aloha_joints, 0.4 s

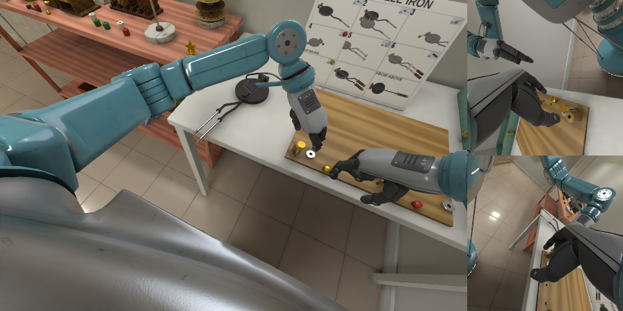R joints 58 54 -50 135 78 -68 -2, 368 -111 158, 2 7 -100, 30 95 8, 35, tips 15 13 124, 15 81 125, 7 44 75. L joints 70 20 -60 90 91 -78 -74, 476 -4 124, 25 -19 -95, 61 79 0, 36, tips 15 -12 124, 15 -82 125, 6 -44 74. Torso joints 275. Base. Head 26 59. Camera 141 30 514, 46 23 -86, 45 -90 0
[1.220, 0.355, -1.045, 1.564, 1.586, -1.367, -1.299, 0.37, 0.015, -0.012, 0.124, 0.015, -0.082, 0.125, 0.006, -0.044, 0.074, 1.005, 0.938, -0.873, 2.364, 1.357, -1.187, -0.030, 0.36, 0.015, 0.013, 0.124, 0.015, 0.081, 0.125, 0.007, 0.044, 0.075, 0.275, 0.000, 0.000, 0.000, 0.461, 1.037]

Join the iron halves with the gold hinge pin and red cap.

[1.220, 0.354, -1.045, 1.564, 1.586, -1.367, -1.298, 0.37, 0.015, -0.012, 0.124, 0.015, -0.082, 0.125, 0.006, -0.044, 0.074, 0.937, 1.174, -0.762, 2.205, 1.659, -1.120, -0.586, 0.36, 0.015, 0.013, 0.124, 0.015, 0.081, 0.125, 0.007, 0.044, 0.075, 0.275, 0.000, 0.000, 0.000, 0.461, 1.037]
